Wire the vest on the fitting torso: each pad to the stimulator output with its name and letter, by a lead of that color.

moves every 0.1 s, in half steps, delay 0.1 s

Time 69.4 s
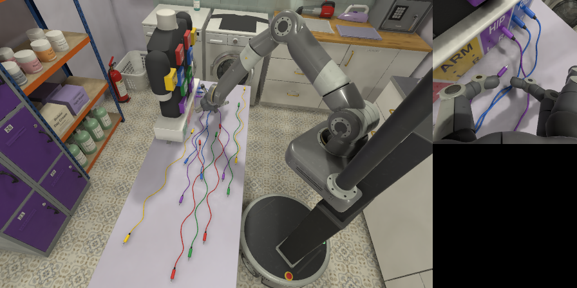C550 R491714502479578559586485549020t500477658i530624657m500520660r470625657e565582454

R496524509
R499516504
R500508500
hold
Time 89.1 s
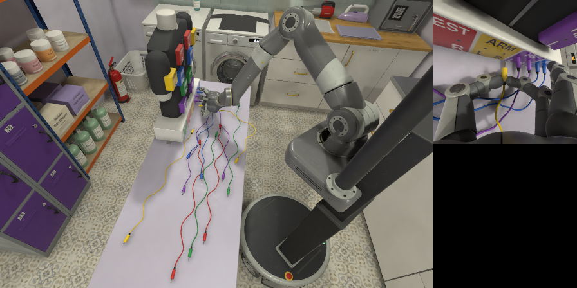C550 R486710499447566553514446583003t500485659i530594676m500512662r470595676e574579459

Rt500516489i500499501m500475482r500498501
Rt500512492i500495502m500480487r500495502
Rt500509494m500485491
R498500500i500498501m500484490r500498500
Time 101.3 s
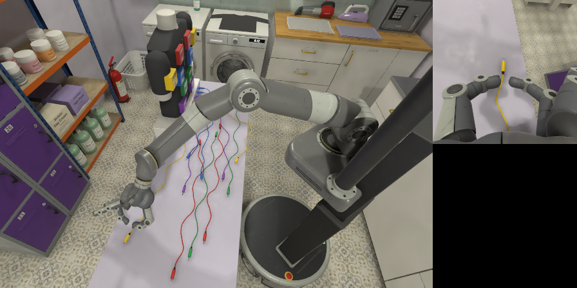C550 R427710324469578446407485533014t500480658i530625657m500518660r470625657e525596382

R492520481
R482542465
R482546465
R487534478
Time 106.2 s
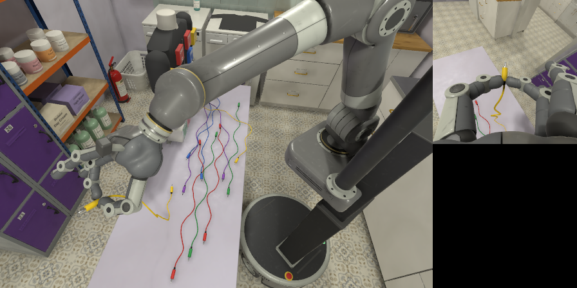C550 R446605299439560449428482567004t500485658i530591678m500512661r470591678e577537369

hold
hold
R500500500
hold
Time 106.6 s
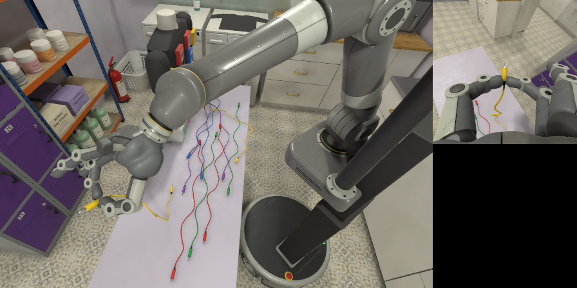C550 R446605299438560449428482567004t500485658i530593677m500512661r470593677e577537369

hold
R508514527502504500500i500501500r500501500
R516536568506512499500
R522548597508516498500
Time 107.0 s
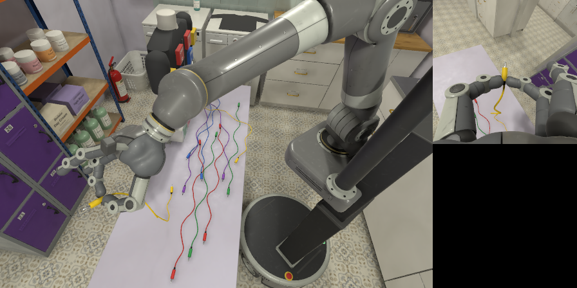C550 R447607303437561452429482568004t500485658i530594677m500512661r470594677e578536370

R525552603508518498500
R525556599509520496500t500509494
R524556597509520496500t500510493m500483489
R524556597510520498500t500512492m500480487
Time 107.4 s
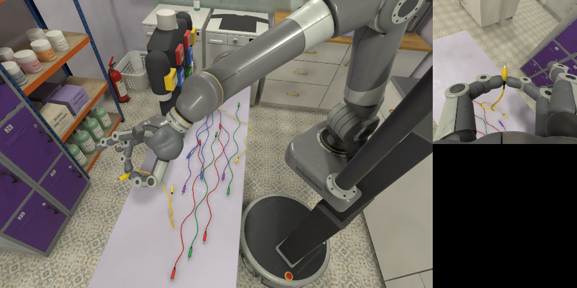C550 R452619325432565465439478576004t500485658i530594677m500512661r470594677e584533374

R525556601510520498500t500511493m500482489
R525556601509520496500t500512492m500480487
R525556599509518496500t500514491m500478486
R525558599510518498500t500516489m500475483
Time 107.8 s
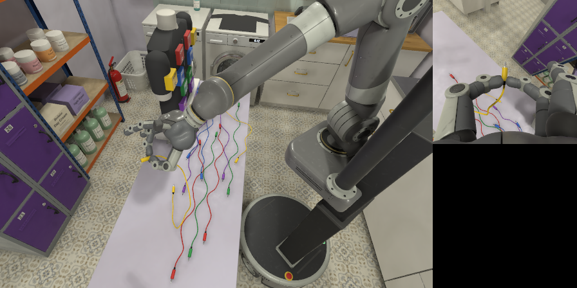C550 R457631347429568479451474583004t500485658i530594677m500512661r470594677e588531377

R525558601510518498500t500515490m500477484
R525558601510518498500t500513491i500499500m500479486r500499500
R525558601510518498500t500510494i500497501m500484491r500497501
R525558601508518498500t500509494i500498500m500486491r500498501
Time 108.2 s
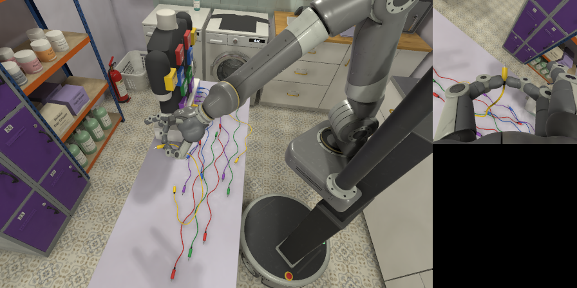C550 R463643370428570494462468587004t500485658i530593677m500512661r470593677e588531383

R525556601508518498500i500501500r500501500
R525556601508516498500
R525556599507516496500
R525556599507516496500
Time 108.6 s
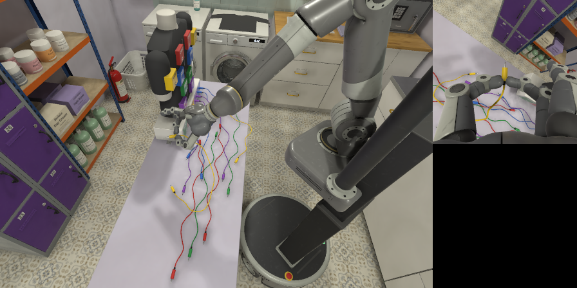C550 R468656392429570507473464589004t500485658i530594677m500512661r470594677e583533390

R523554599508516498500m500485491
R523556601508516498500m500486491
R525556599508516498500m500485491
R525556599508516498500i500500499m500486491
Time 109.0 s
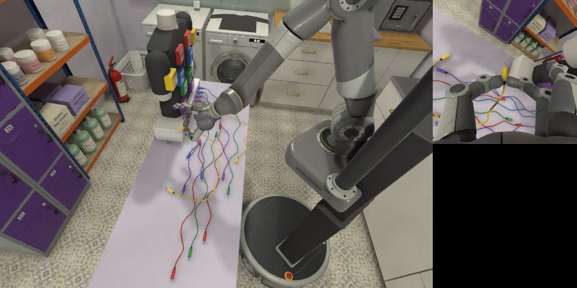C550 R473668415432571519483459590004t500485658i530594677m500512661r470594677e577537398

R523554599508514498500
R521554600508514498500
R523554601508514498500i500501500
R523556601508514498500m500485491
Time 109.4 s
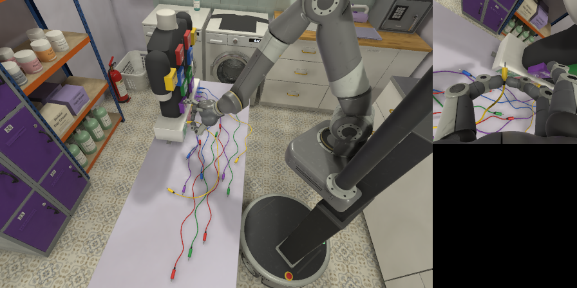C550 R478681437436570530492455589004t500485658i530594676m500512661r470594677e569543408

R521556600506514499500m500486491
R519554600506514499500t500510493m500483489r500501499
R521554600506514499500t500512492m500481488
R518556598506512501500t500514491m500478486
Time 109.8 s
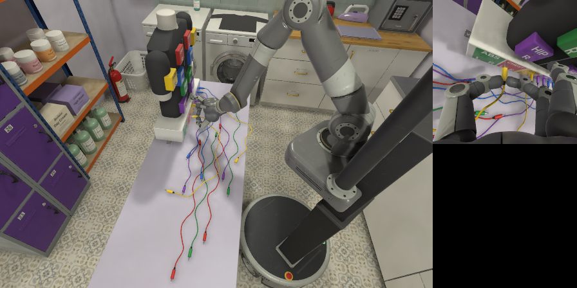C550 R483693459440570540500451587004t500485658i530595676m500512661r470594677e562552420

R515556601508512500500t500516489m500476483
R509554594506512499500t500517488m500473481
R503550583504510499500t500518488m500472480
R497540564504508499500
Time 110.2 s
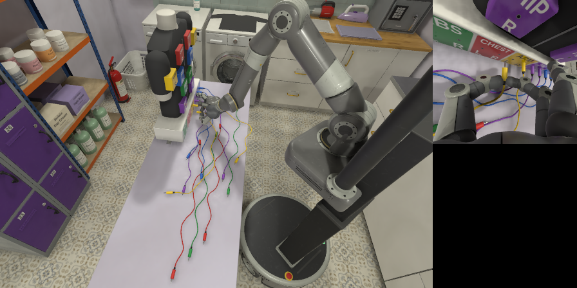C550 R485704479444568547507447585004t500485658i530594676m500512661r470595676e558565432

R488528541t500518487
R486514519
R493506506t500516488m500474482r500499501
Rt500513491i500497501m500479486r500496502
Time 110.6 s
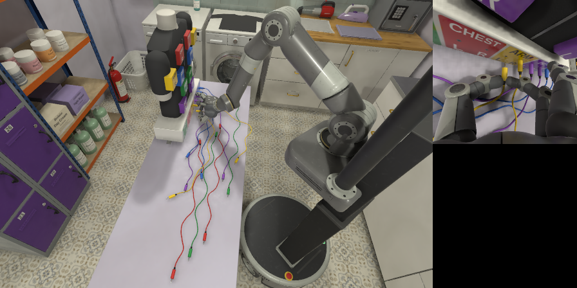C550 R483711489446568550509446584004t500485659i530594676m500512661r470595676e555572437

Rt500510493i500494502m500484490r500494503
R500498500t500509494i500497501m500486492r500497501
Ri500501500r500501500
Rr500503499
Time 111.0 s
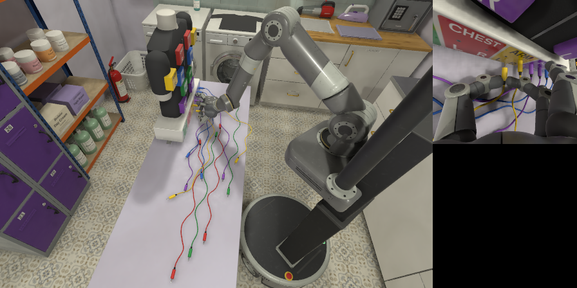C550 R483711489446567550510446584004t500485659i530590678m500512661r470590678e554573437

R500498500
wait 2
R498500500i500501499r500501499
R494500499502502500500
R490500500
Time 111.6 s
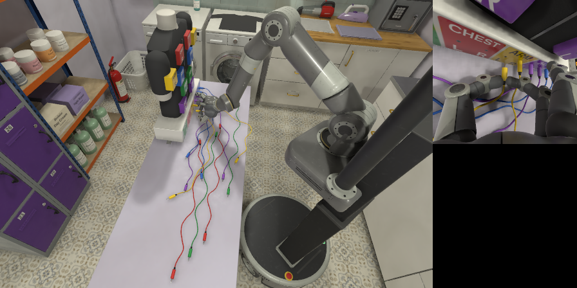C550 R483711489446567550510446584004t500485658i530593677m500512661r470593677e554572437

R487498499500502498500
R492498502
R492500502
R488500500
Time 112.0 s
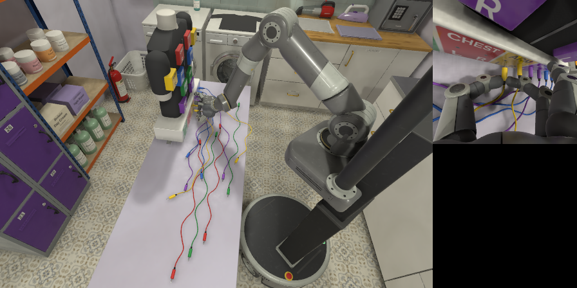C550 R481710489447568551510446583004t500485658i530594676m500512661r470594676e552573435

R490500500
R496500501
R496500501t500511493m500482489
Rt500513491m500480486
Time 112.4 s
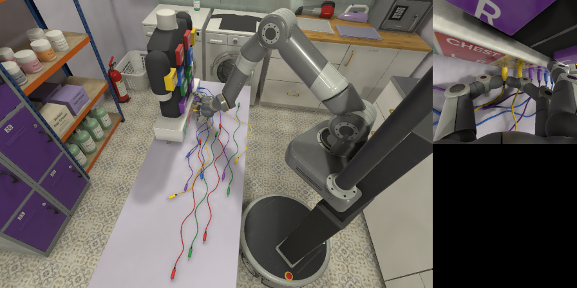C550 R480710489447568551510446583004t500485658i530594676m500512661r470594676e552573434

R496500501t500515490m500477484
Rt500517489m500474482
R496500501t500518487m500472479
Rt500519486m500471478
R494500501
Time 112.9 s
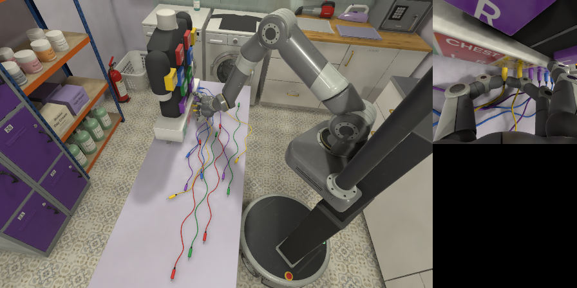C550 R479710489447568551510446583004t500485658i530594676m500512661r470594676e551573434

R492500502
R490500502
R488498500
hold
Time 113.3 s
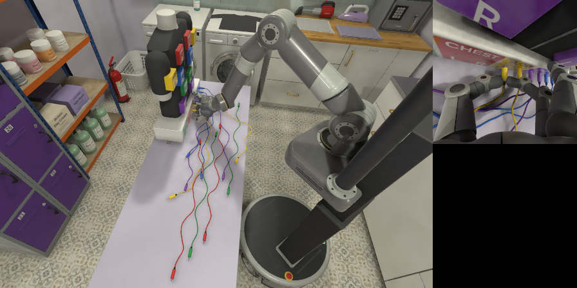C550 R479711489447568551510446583004t500485658i530594676m500512661r470594676e551574434

hold
R496500501
R500500500
hold
hold
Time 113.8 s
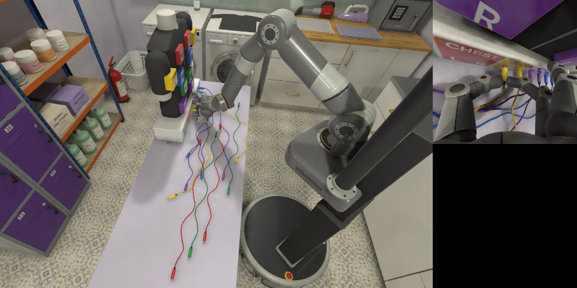C550 R478710489447568551510446583004t500485658i530594676m500512661r470594676e551574434

Rt500517488m500473481
Rt500512492i500499500m500480488r500499500
Rt500504497i500499500m500493496r500499500
Rt500499500i500501500m500501500r500501500
Rt500498500i500501500m500502500r500501500
Rt500496500m500504500
Rt500495500m500505500
Ri500514492r500514492
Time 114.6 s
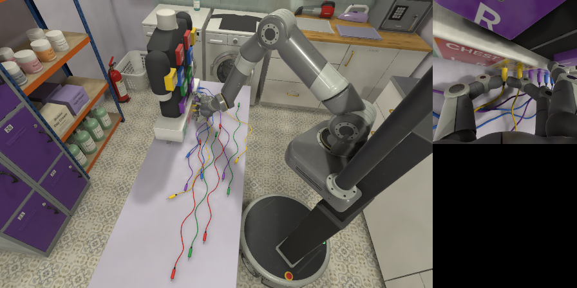C550 R478710489447568551510446583007t500483658i530595676m500513661r470595676e551574434

Rt500499500i500517491r500520489
Ri500517491r500521488
R505504503500500502500i500518488m500500499r500518488
R508510507501500504500i500514490r500511491
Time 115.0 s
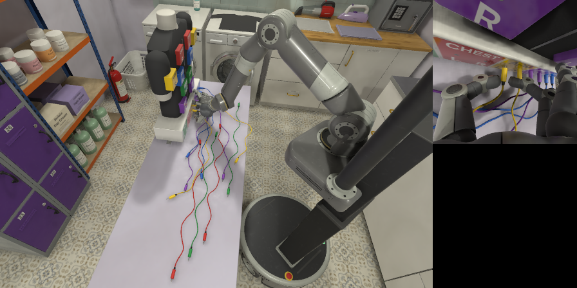C550 R478710489447568551510446583013t500480658i530607670m500517661r470609669e551574434

R508512507501500504500i500510492r500507494
R505510505501498504500i500505495r500503497
Rr500505496
R502502502i500502498
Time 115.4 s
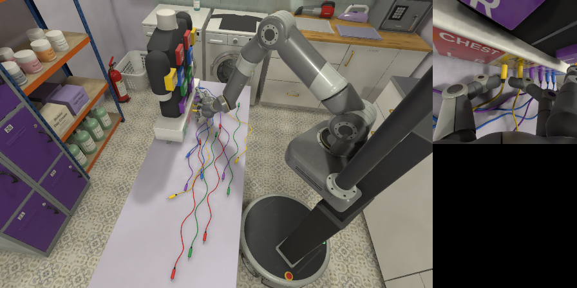C550 R480712491445566551511445583013t500481658i530623659m500517660r470620661e552576437

R502500500
hold
hold
hold
